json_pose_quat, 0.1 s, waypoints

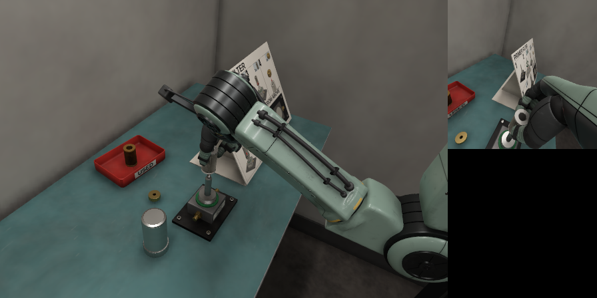R 448 -171 200, 27 -7 -96, -25 -97 0, 25, tips 20 33 148, 31 77 150, 7 76 150, -14 52 67. Camera 326 337 636, 14 -77 -63, -96 -25 9
{"arm": {"position": [0.448, -0.171, 0.200], "rotation": [0.018, 0.982, -0.127, 0.138], "gripper": 0.025, "thumb": [0.020, 0.033, 0.148], "index": [0.031, 0.077, 0.150], "middle": [0.007, 0.076, 0.150], "ring": [-0.014, 0.052, 0.067]}}

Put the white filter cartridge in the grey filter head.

{"arm": {"position": [0.447, -0.172, 0.186], "rotation": [0.018, 0.982, -0.128, 0.136], "gripper": 0.010, "thumb": [0.021, 0.050, 0.144], "index": [0.029, 0.068, 0.147], "middle": [0.008, 0.067, 0.147]}}
